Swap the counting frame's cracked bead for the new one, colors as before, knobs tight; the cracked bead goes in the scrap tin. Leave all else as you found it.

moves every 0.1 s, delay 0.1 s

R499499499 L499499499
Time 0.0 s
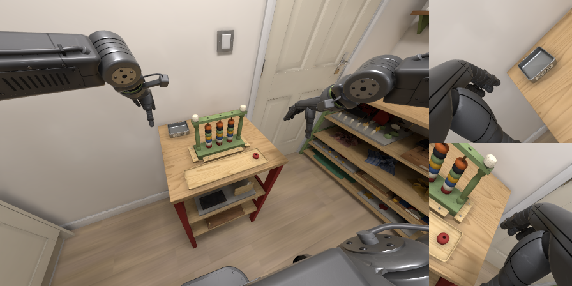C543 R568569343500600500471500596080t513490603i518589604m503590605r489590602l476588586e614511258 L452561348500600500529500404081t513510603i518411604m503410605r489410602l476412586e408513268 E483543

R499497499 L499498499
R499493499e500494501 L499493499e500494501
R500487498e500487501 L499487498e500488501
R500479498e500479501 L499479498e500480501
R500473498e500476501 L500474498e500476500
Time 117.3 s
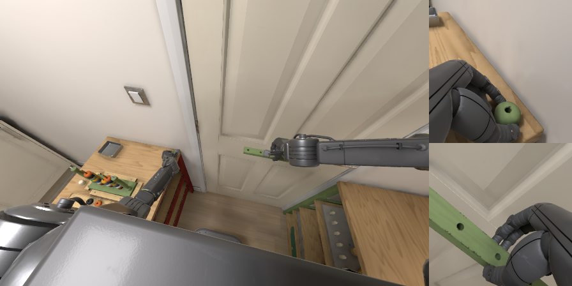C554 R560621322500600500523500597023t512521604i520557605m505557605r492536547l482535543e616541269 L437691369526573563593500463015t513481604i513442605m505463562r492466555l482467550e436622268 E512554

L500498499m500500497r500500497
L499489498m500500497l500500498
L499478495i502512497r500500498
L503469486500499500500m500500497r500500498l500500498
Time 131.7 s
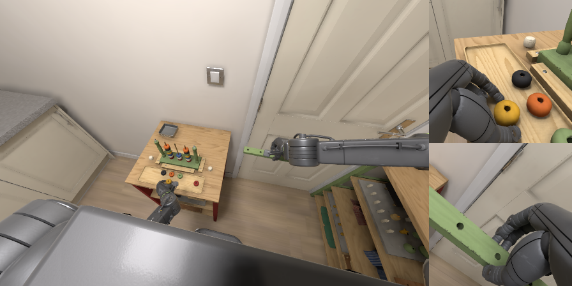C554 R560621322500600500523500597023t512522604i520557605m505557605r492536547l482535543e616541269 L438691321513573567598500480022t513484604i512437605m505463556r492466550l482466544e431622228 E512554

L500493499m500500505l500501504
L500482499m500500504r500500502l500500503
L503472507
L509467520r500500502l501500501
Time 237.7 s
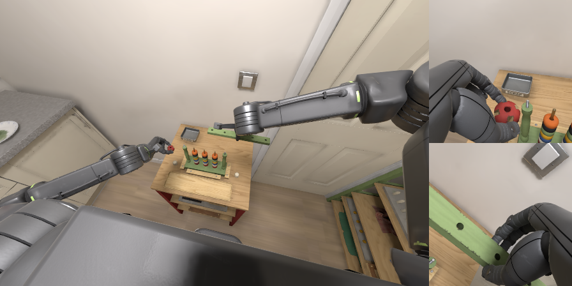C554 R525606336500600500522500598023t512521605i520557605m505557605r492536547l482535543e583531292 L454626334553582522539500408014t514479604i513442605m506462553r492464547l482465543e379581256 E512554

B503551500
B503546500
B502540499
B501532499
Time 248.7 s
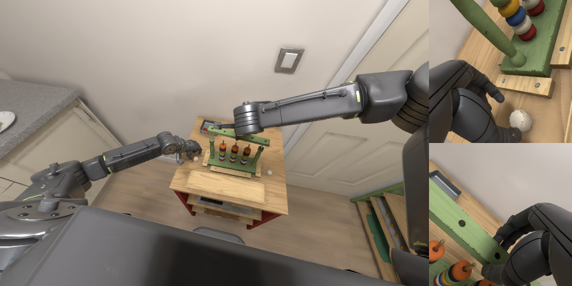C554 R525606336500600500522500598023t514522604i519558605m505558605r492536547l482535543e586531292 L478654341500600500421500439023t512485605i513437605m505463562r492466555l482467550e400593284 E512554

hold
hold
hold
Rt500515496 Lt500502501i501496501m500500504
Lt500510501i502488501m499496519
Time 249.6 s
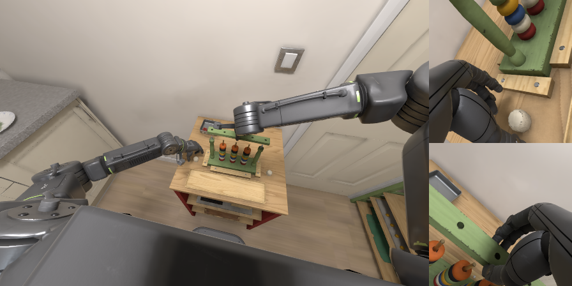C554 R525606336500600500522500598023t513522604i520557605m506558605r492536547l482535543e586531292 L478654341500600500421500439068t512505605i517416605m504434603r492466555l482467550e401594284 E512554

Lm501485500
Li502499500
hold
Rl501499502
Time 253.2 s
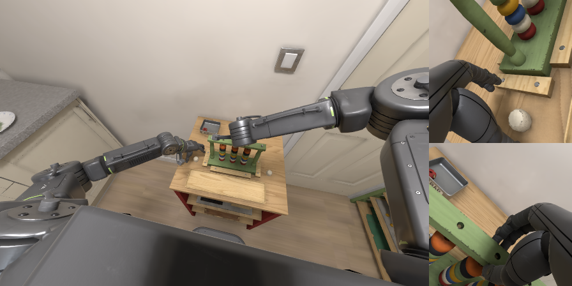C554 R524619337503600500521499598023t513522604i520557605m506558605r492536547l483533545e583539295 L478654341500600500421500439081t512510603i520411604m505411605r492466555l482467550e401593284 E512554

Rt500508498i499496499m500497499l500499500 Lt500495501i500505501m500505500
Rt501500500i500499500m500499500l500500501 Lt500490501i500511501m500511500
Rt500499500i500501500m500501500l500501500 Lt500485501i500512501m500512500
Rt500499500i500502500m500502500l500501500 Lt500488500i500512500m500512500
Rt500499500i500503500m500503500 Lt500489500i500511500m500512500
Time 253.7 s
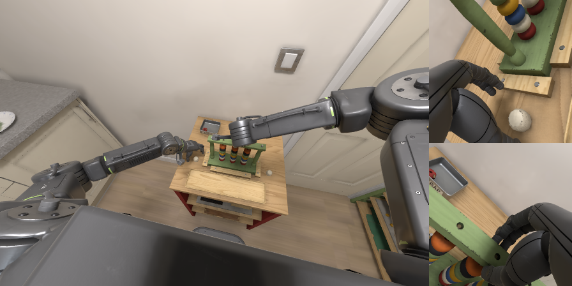C554 R524619337503600500521499598026t513520605i520558605m506559606r492536547l482533545e583539295 L478654341500600500421500438063t512498605i520422606m505422605r492466555l482467550e401593284 E512554

Rt500498500i500503500m500503500 Lt500489500i500511500m500512500
Rt500495500i500504500m500504500r500499503l500500501 Lt500494500i500504500m500505500
Rt500496500 Lt500495500i500505500m500505500
Rr500498506l500500501 Lt500499500i500502500m500502500
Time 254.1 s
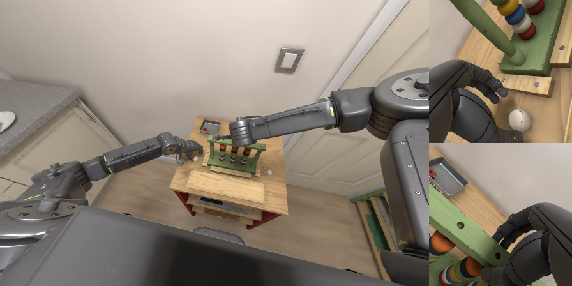C554 R524619337503600500521499598033t513517605i520563605m506563606r492536548l482533545e583539295 L478654341500600500421500439042t512487605i520433606m505433605r492466555l482467550e401593284 E512554

Rr500500503l500500501 Lt501493499i500505499m500504499r500500499l500500499
Rr499501503l500500501 Lt501500500i500501500m500501500r499500500l501500500
Rr500500502l500500501 Lt501494499i500504499m500504499r500500499l500500499
R500494498r500500502l500500501 L501499499t500502500i500499500m501500500r500500501l500500501
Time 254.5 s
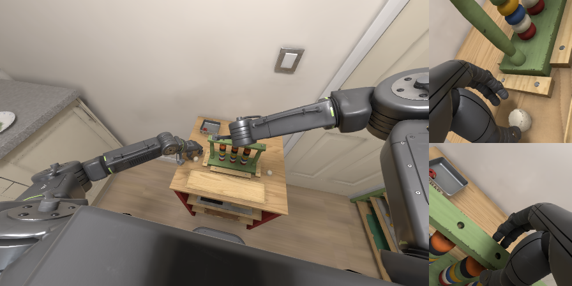C554 R524619337503600500521499598036t513515605i520564605m506564606r491535553l482533547e583539295 L478654341500600500421500439035t513484604i520437605m505436605r491466555l482467550e401593284 E512554

R500483498l500500501 L501498500
R506473497500499500500r500499501l500500501 Lm500498500
R516468494500496500500r500499501l500500501
R532473489500492500500l500500501e535479477
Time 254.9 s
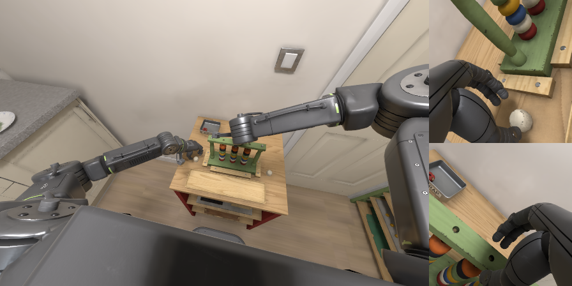C554 R525613336503600500520499598036t513515605i520564605m506564606r492535554l482533548e586534292 L478654341500600500421500438036t513485604i520436605m506436605r492466556l482467550e401593284 E512554

R547483484500488500500l500500501e549484467
R557492481500485501500l501500501e557491457
R561497479499484501500r500500501e561499449
R562498479499484501500l501500501e561510441
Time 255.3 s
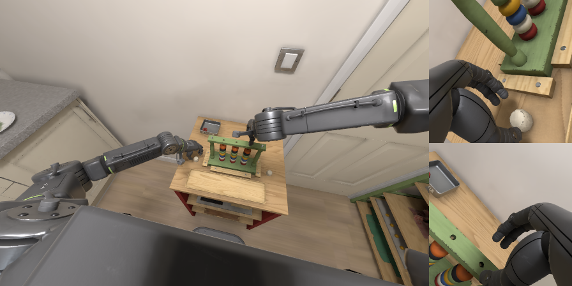C554 R541607331502600501505499600036t513515605i520564605m506564606r492534555l482533549e605530278 L478654341501600500421500439037t513485604i520436605m505436605r492466556l482467550e401593284 E512554

R561499479499484501500l500500501e558520435
R557508481500483501500e550532435
R550523483500483500500e537534445
R537540488500484500500e522534464
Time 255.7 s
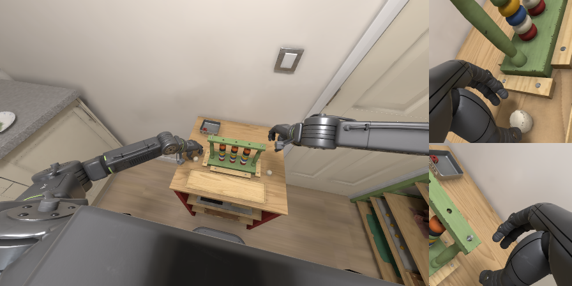C554 R562609325501600501485500599036t513515605i520564605m506564606r492534556l482533550e623540256 L478654341500600500421500439037t513485604i520436605m505436605r492466556l482467550e400593285 E512554

R521553493500486500500e509535486
R508560497500487500500e501534503
R501563498500489500500
R499563498500489500500
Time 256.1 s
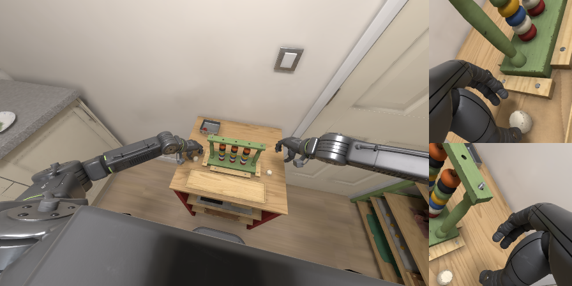C554 R569627323500600500467500595036t513515605i520564605m506564606r492534556l482533550e625551254 L478654342500600500421500439037t513485604i520436605m505436605r492466556l482467550e400593285 E512554

R499562498500490500500
R499555498500491500500
R499543499500493500500
R500528499500495500500
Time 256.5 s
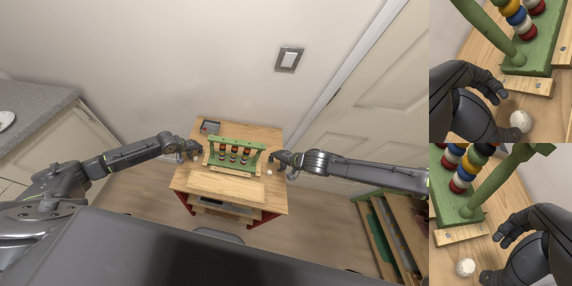C554 R569648322500600500456500590036t513515605i520564605m506564606r492534556l482533550e622561259 L478653341500600500421500438037t513485604i520436605m505436605r492466556l482467550e400593285 E512554

hold
R500504499
R499500499
hold
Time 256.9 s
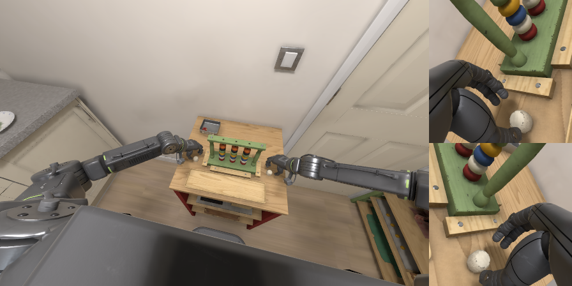C554 R569653322500600500453500588036t513515605i520564605m506564606r492534556l482533550e621563260 L478653341500600500421500439037t513485604i520436605m505436605r492466556l482467550e400593285 E512554

hold
R499505500 L500505499
R499510500 L500510499
R499515499 L500515499
R499516499 L500516499
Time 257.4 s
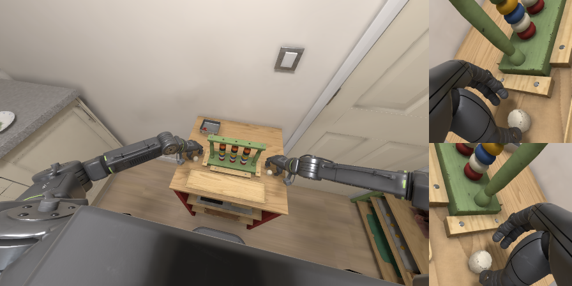C554 R569656322500600500453500588036t513515605i520564605m506564606r492534556l482533550e620565260 L478656341500600500421500438037t513485604i520436605m505436605r492466556l482467550e401594284 E512554

R499515499 L500515499
R499513500 L499513499
L499509499
R500504499
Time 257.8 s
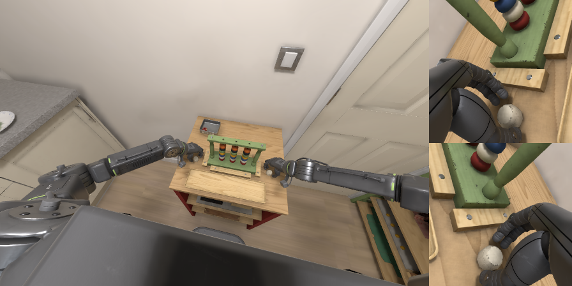C554 R569661322500600500453500588036t513515605i520564605m506564606r492534556l482533550e619569261 L477661342500600500421500438037t513485604i520436605m505436605r492466556l482467550e402596284 E512554

R500500499
hold
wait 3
R499499500
hold
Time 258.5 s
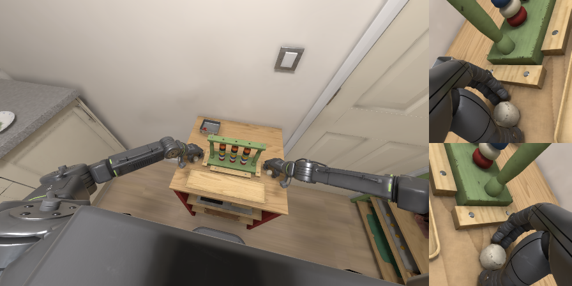C554 R569661322500600500453500588036t513515605i520564605m506564606r492534556l482533550e619569261 L478662341500600500421500438037t513485604i520436605m505436605r492466556l482467550e402596284 E512554

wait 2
Rt500503500i500497500m500496500 Lt500497500i500502500m500502500
Rt500505500i500495500m500494500 Lt500495500i500504500m500508500
Rt500505500 Li500504500m500504500
Rt500505500i500495500m500494500 Lt500496500i500504500m500504500
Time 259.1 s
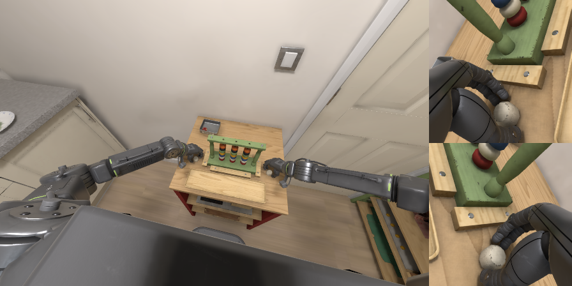C554 R569661323500600500453500588029t513518605i520560605m506560606r492534556l482533550e619569261 L478662341500600500421500438030t513482604i520439605m505440605r492466556l482467550e402596284 E512554

Rt500504500i500495500 Lt500497500i500504500m500504500
Rt500502499i500499500m500498499 Lt500497500i500504500
Rt500507498i499498499m499497498r500500498l500500499 Lt499499500i500504500m500499500
Rt501513497i499496499m499495498l500500498 Lt500496499i500501500m500501499r500500499l500500499
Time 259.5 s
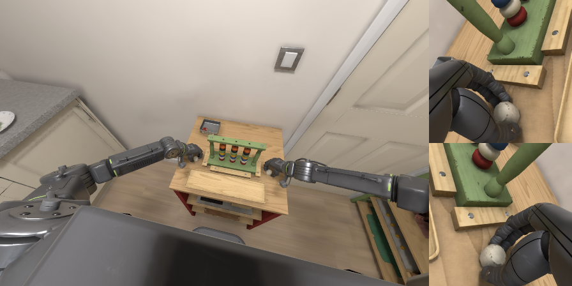C554 R569661323500600500453500588024t513520605i520557605m506557606r492534556l482533550e619569261 L478662341500600500421500438024t513480604i520443605m505443605r492466556l482467550e402596284 E512554

Rt501513497i499495499m500494498r500500497l501500498 Lt500491498i500502499m500503499r500500497l501500498
Rt501513497i499494499m500493498l501500498 Lt501492498
R499498499500499500500i499492498m500492497r500500498l501500498 L500497499t501492498i499503499m500504499l501500498
R499488499500497500500r500500498 L500488499500497500500m500505498r500500498l501500498
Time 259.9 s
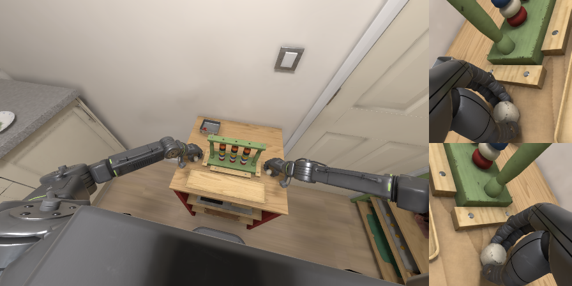C554 R569661323500600500453500588022t513522604i520557605m505556605r492534553l483533548e619569261 L478662341500600500421500438022t513478604i520443605m505442605r492466553l482467549e402596284 E512554

R500476499500493500500r500500498l500500498e502473507 L500475499500494500500t500492498i499505499m500506498r500500498
R500460499500489500500e502453511 L500460499500489500500r500500498l500500498
R500450499500486500500t501514496r500500498l500500498e500441513 L499449500501486500500r500500498l500500498
R499448499500486500500r500500498e496439513 L499448499501485500500t500490498r500500498e495494499
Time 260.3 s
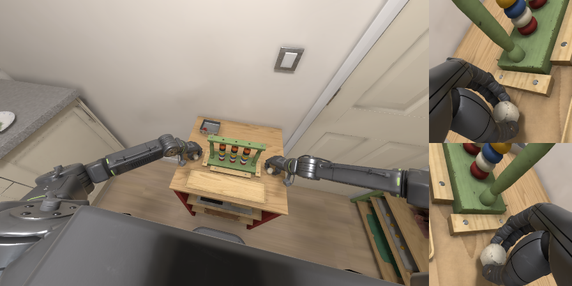C554 R568653323500600500445500584021t513522604i520557605m505556605r492534551l482533546e620556263 L478653341500600500427500432022t513478604i520444605m505443605r492466551l483467546e400594283 E512554

R500453498500487500500r500500498l500501498e493443510 L500453499500487500500t501488497r500500498l500500498e495489505
R501456499500488500500r500501498e494453504 L500457499500488500500t501486497i499506499m500507498r500500498
R501455500500488500500e501468492 L500455500500488500500r500499498l500499499
R499451500499487500500e511489478 L500451499500487500500l500499499
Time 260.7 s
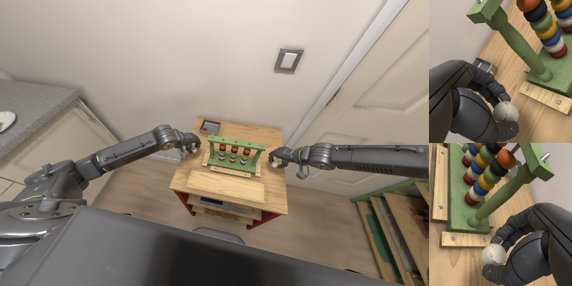C554 R569636323500600501433500574021t513522604i520557605m505556605r492534548l482534544e620540263 L478636341500600500439500421021t513478604i520444605m505443605r492467549l482467544e398591285 E512554

R496446498499484501500e516505471 L501446499500485500500
R496442497499482501500r499501499l500501499e517514470 L502442499500484500500e505482522
R493446500500482501500e509511483 L508446499499483500500e508471532
R486456505500482500500 L517457499499483500500r500499499l500499499e512453543
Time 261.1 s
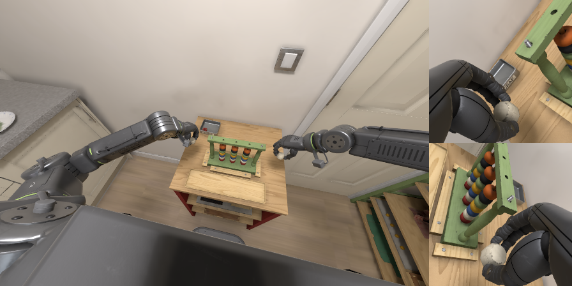C554 R568617323500600500420500560021t513522604i520557605m505556605r492535547l482535543e624542254 L478617342501600501455501411021t513478604i519444605m506443605r492466548l482466543e399584292 E512554

R478467509500483500500 L526468500499484500500e516436549
R469479514500483500500t500512497i500494498m500494498 L534480501500484500500e528425552
R462489517500484500500t500510498i500495499m500495499 L539488502500483500500e543424550
R462495516500486500500r500501500 L538494501500485501500e548436541
